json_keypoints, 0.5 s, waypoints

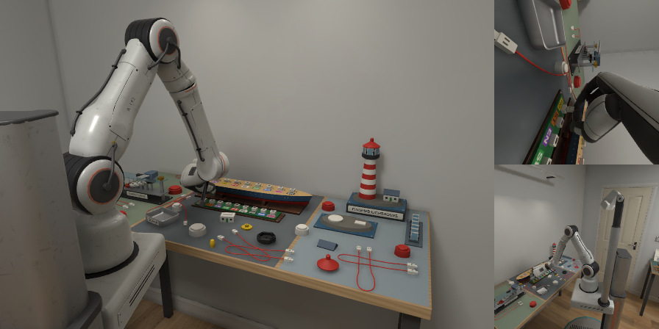R 654 -102 47, 72 -19 -67, 34 94 10, 0, tips 22 56 154, 27 80 159, 9 64 89, -14 61 79, -31 59 72. Base. Camera -575 -410 534, 95 11 -29, 11 -99 -2
{"arm": {"points": [567.8, -79.3, 127.0, 650.7, -111.1, 45.7, 657.5, -92.4, 47.8], "thumb": [22.5, 55.9, 154.1], "index": [26.7, 80.2, 158.5], "middle": [9.0, 63.9, 88.7], "ring": [-14.1, 61.2, 79.3], "little": [-31.2, 59.2, 71.9]}, "base": [0.0, 0.0, 0.000]}

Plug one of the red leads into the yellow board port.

{"arm": {"points": [567.6, -78.9, 120.3, 649.9, -111.2, 38.6, 656.9, -91.9, 40.6], "thumb": [26.8, 73.7, 144.5], "index": [29.8, 60.3, 146.1], "middle": [8.9, 63.9, 88.5], "ring": [-14.3, 61.6, 78.9], "little": [-30.5, 58.9, 72.4]}, "base": [0.0, -0.1, 0.000]}
